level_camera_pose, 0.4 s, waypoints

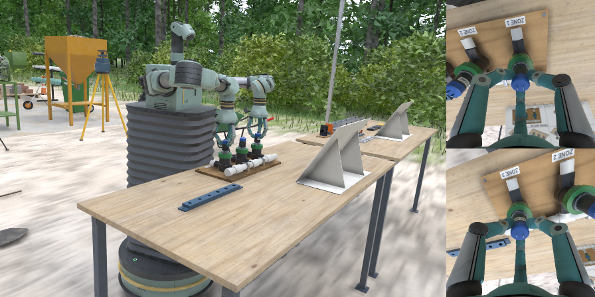R 32 344 1500, 2 100 -1, 99 -2 11, 24, tips 0 -21 145, 16 9 145, -18 10 145. L 190 345 1705, 2 100 -5, 30 4 95, 24, tips 0 19 146, 17 -10 145, -18 -11 146. Base. Camera 484, 1 24 97, 100 -6 0
R508586625502600499599498511024t500500500i500500500m500500500 L548586676502600495530504595024t500500500i500500500m500500500 B500500500

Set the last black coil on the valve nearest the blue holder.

R508587625502600499599498511009t500518491i478487487m524484484 L548586676502600495530504595010t499485493i483509491m520515487 B500500501
